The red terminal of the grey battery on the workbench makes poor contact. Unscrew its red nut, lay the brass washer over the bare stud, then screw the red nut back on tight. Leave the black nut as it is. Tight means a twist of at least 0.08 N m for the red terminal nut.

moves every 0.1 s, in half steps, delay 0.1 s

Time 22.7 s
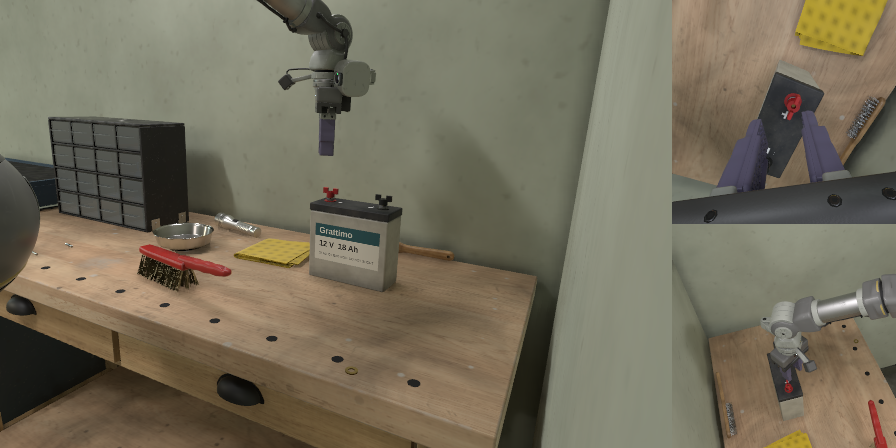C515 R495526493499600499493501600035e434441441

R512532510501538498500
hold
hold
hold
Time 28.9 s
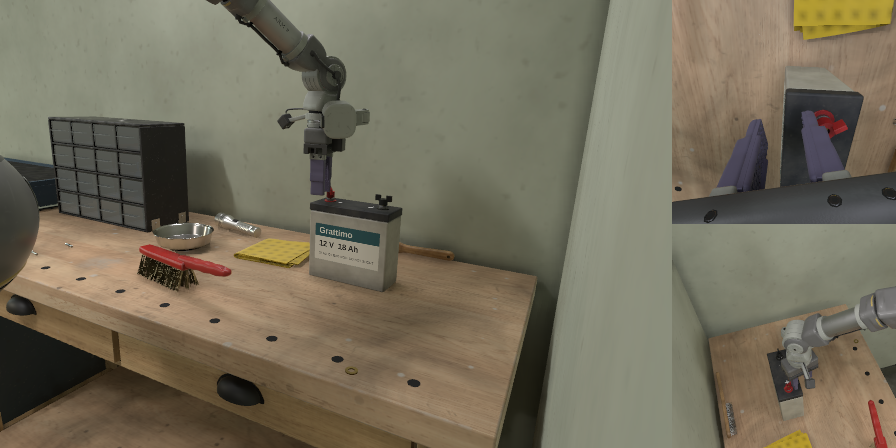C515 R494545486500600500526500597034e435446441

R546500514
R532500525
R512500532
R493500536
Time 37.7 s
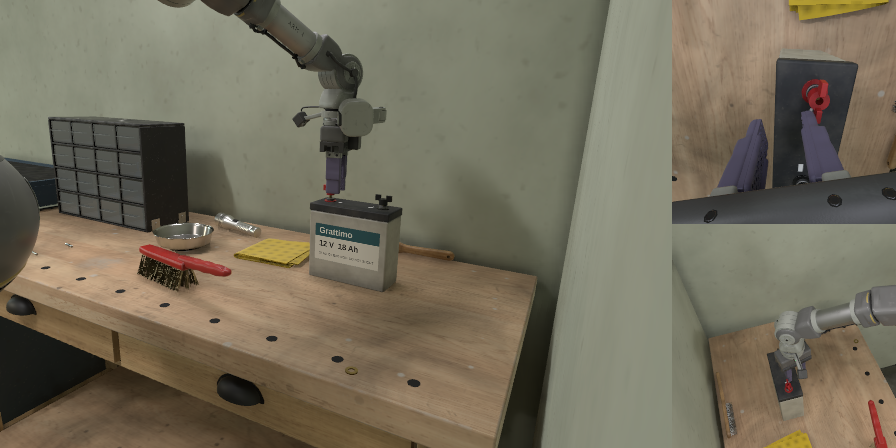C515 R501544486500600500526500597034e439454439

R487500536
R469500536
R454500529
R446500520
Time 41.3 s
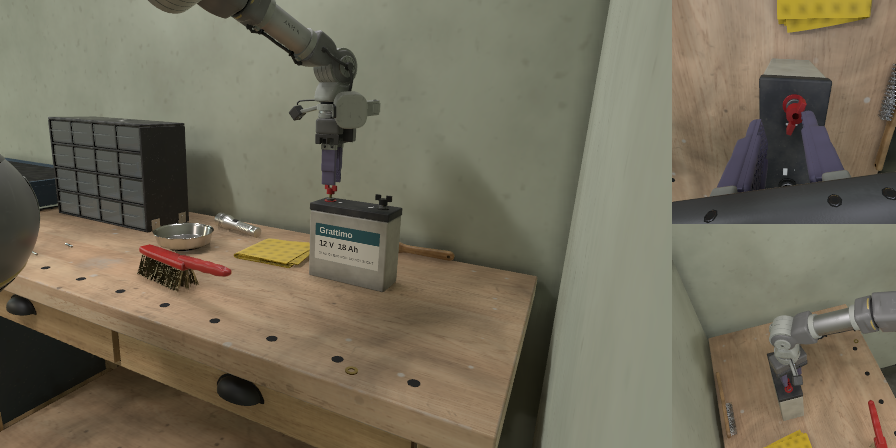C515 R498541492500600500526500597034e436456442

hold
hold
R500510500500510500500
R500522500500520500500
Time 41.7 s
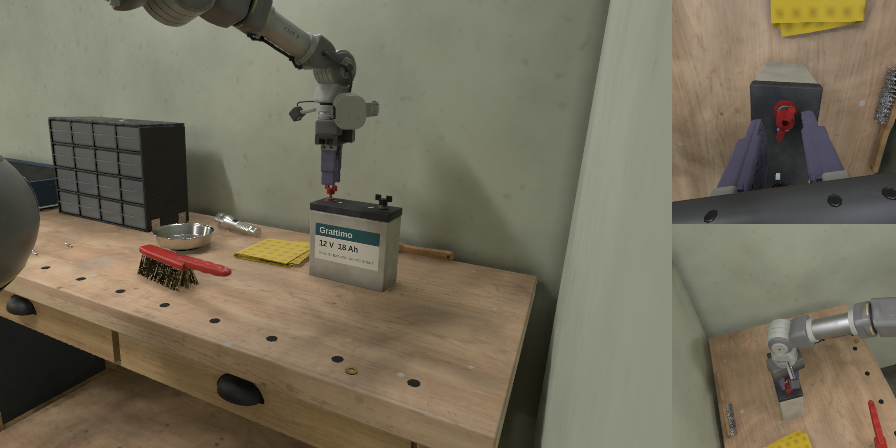C515 R498541495500600500526500597034e437459442

R500528500500526500500
R499524502500524500500
R500514500500516500500
R500506500
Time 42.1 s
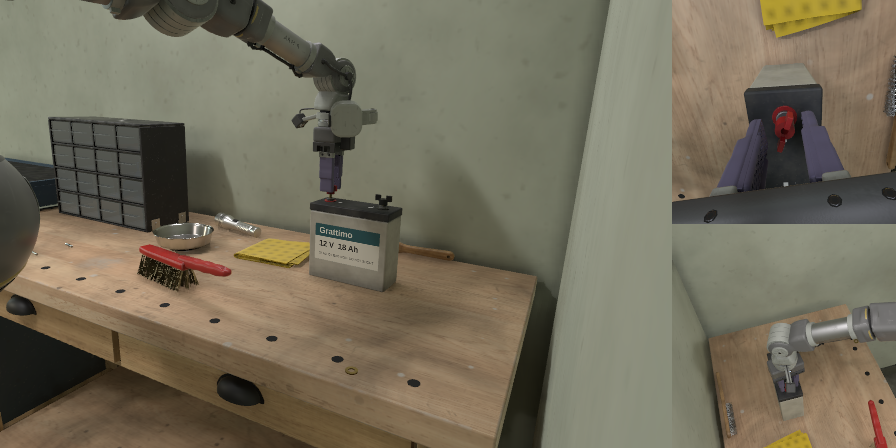C515 R498545495500600500537500593034e437463442

hold
R500498500500500500466
hold
hold
hold
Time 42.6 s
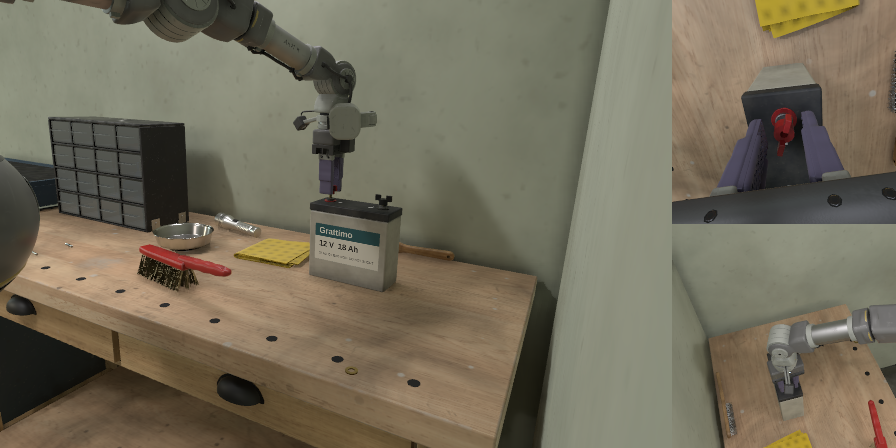C515 R498546496500600500542500591034e437465442

hold
hold
R498500499500494500500
R498500499500458500500
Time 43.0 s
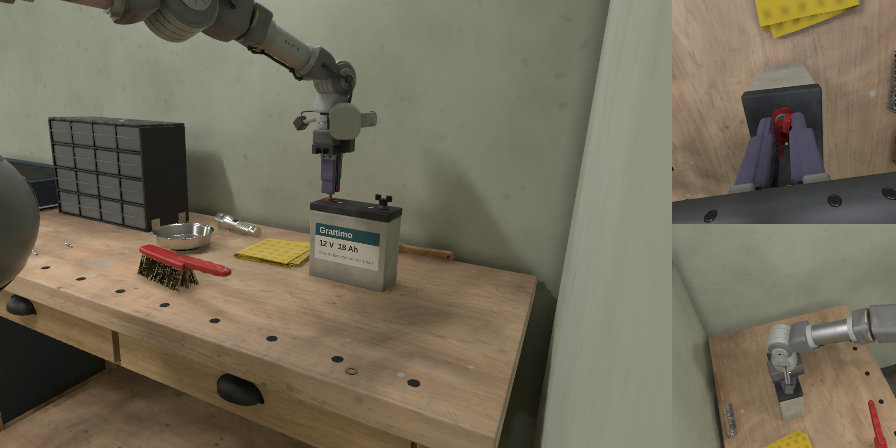C515 R498546496500600500542500591016e437465442

R500500500500418500500
R500500500500388500500
R500500500502380501500
R500500500502380501500
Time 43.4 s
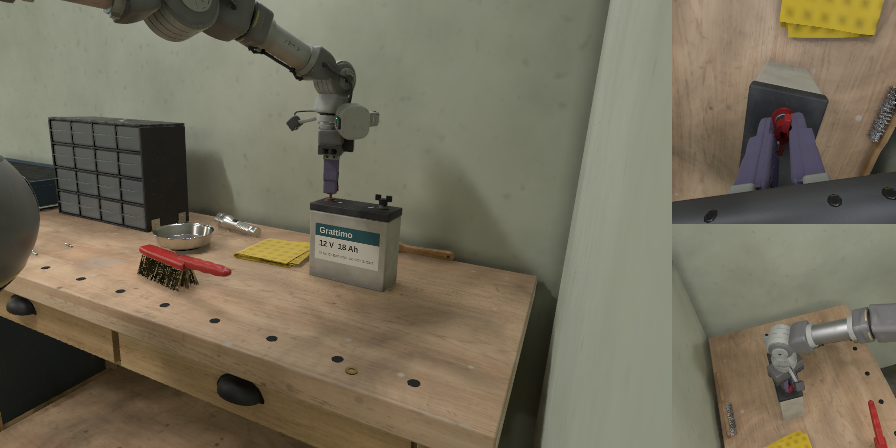C515 R498546496500600499511501599016e437465441

R500498500502380501500
R500498500500380500500
R500498500500380500500
R500498500502380501500
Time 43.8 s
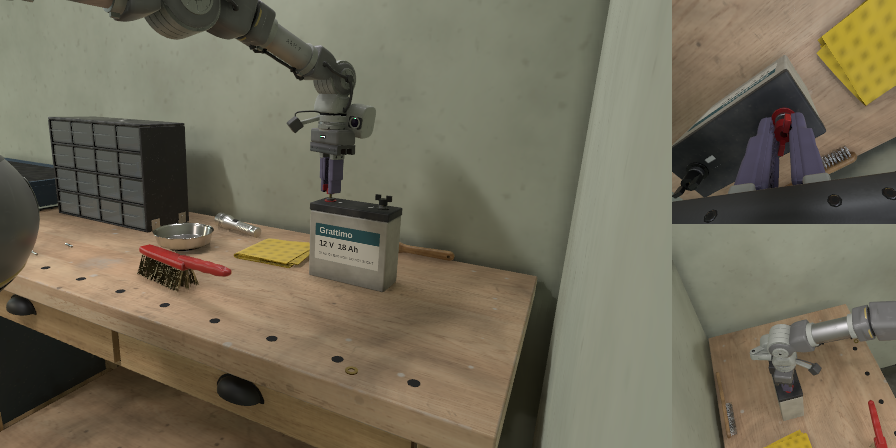C515 R498546495500600499431500572016e438464441

R500498500502380501500
R500498500500380500500
R500498500500380500500
R499498502500380500500
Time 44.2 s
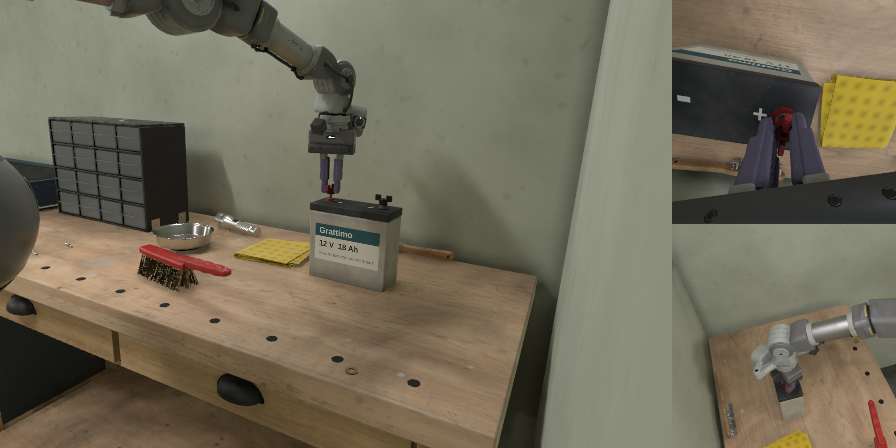C515 R498546495500600500400500504016e439463440

R499498502500380500500
R497498500500380500500
R497498500500380500500
R498498499500380500500
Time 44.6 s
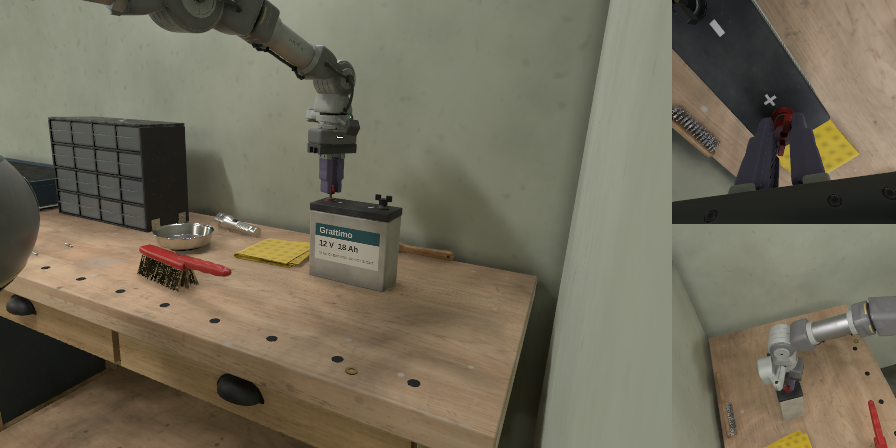C515 R498546495500600500425500434016e440463439

R498498499499380502500
R498498499499380502500
R497498500499386502500
R497496500500422500500
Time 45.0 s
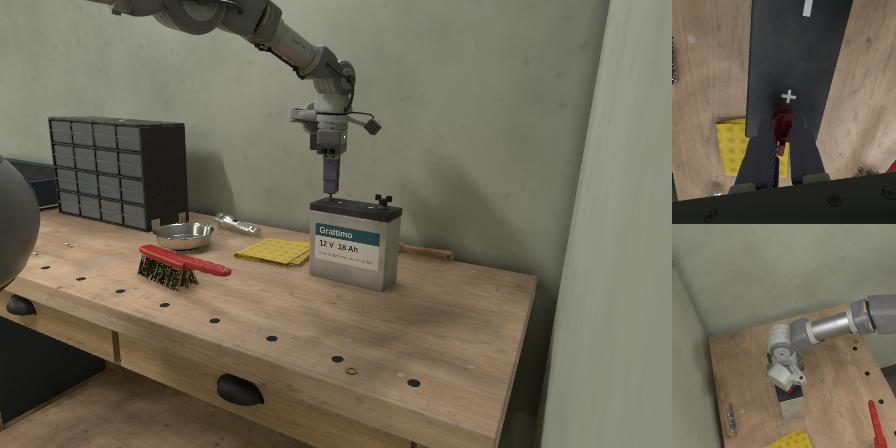C515 R498546495500600500483500401016e441463438

R498494499
R498492499500492500500
hold
hold
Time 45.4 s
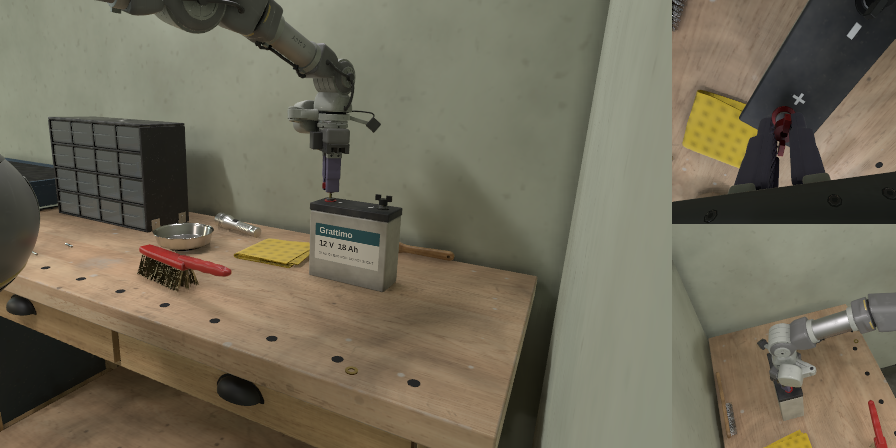C515 R498546496500600500526500404016e441462437

hold
R507496492500512500500
R514490483500524500500
R528490471500534500500
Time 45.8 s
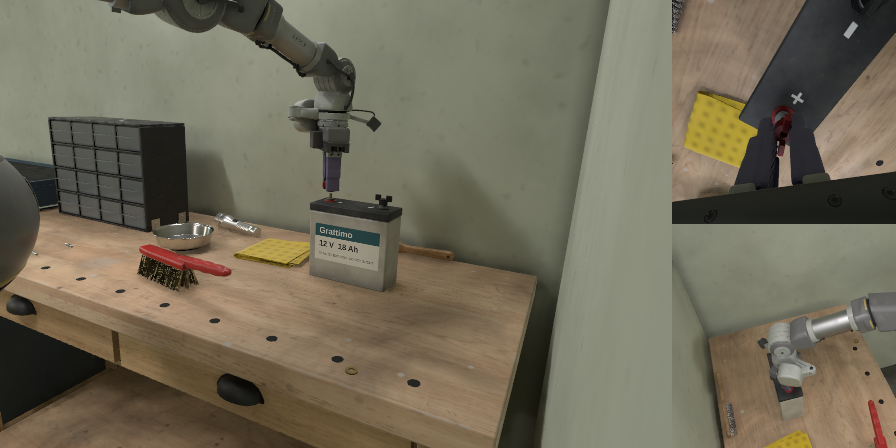C515 R498545495500600500523500403016e441462437

R535494462500536500500
R538504459500536500500
R534510463500534500500
R522518474500534500500
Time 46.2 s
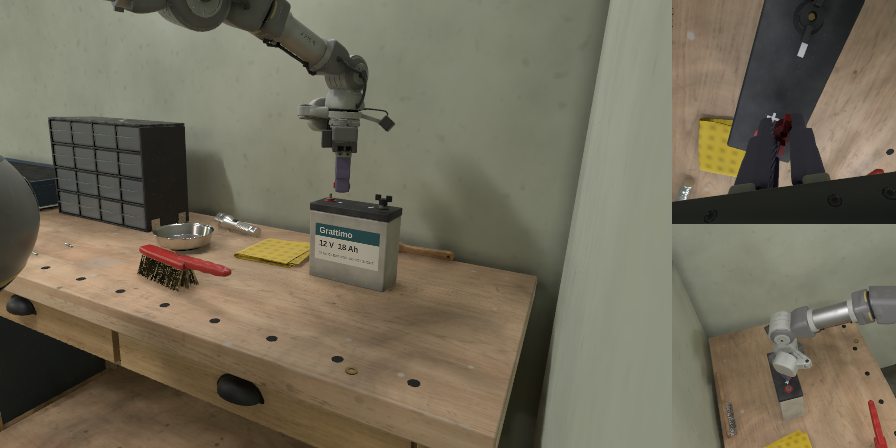C515 R504544489500600500503500400016e444462434

R510524488500532500500
R503518497500524500500
hold
hold
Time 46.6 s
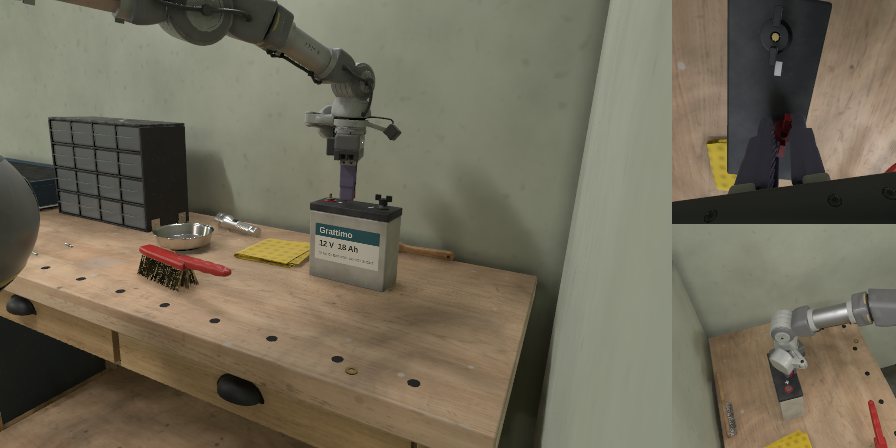C515 R507548486500600500482500402016e445467433

hold
R500504500
R500510500
R500514500
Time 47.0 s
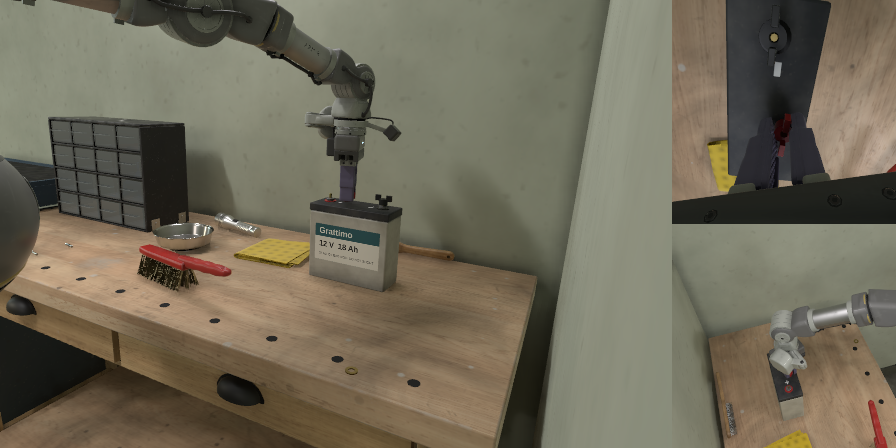C515 R507548486500600500482500402016e445468433

R498512499500500500518
R498508499
hold
hold
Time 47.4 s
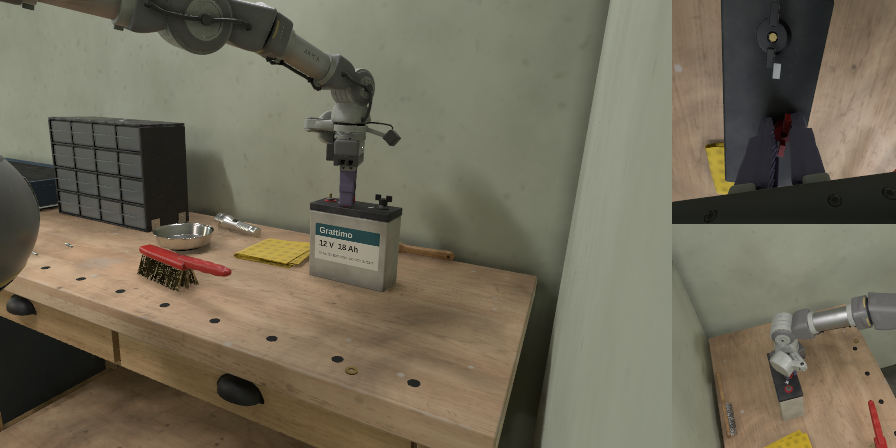C515 R507551486500600500482500402016e444470433

hold
hold
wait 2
R500478500
R501456496
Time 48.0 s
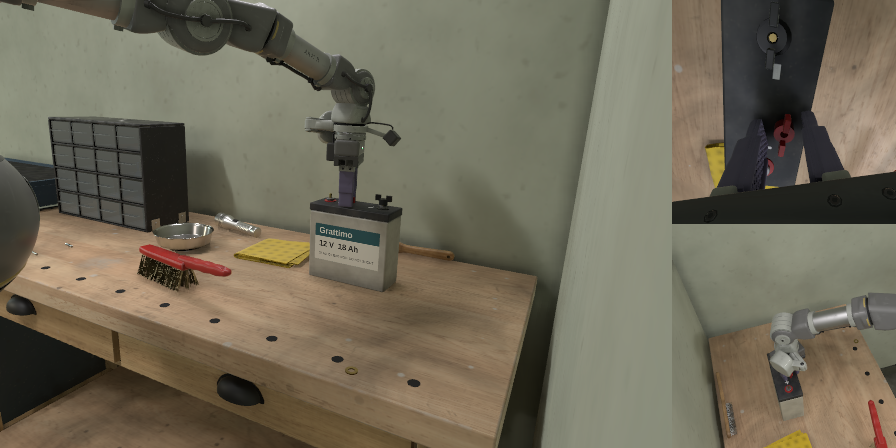C515 R507551486500600500482500402034e444471433

R501434477
R499432449500502500500
R499448415500512500500
R499472394500522500500
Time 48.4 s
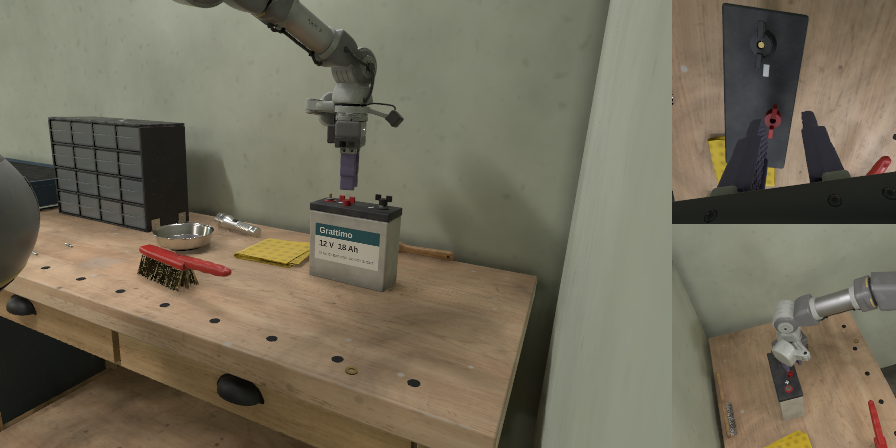C515 R507540481500600500481500402034e446455430

R500496381500530500500
R499510378499532502500
R500524381499532502500
R500534384499532502500e512470452
